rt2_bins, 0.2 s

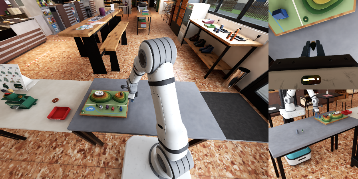R 472 211 81, 1 -1 -100, 98 -17 1, 17. Base. Camera 2 157 746, 67 6 -74, 9 -100 0

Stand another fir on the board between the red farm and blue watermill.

0 115 169 131 129 128 133 232 128 128 128
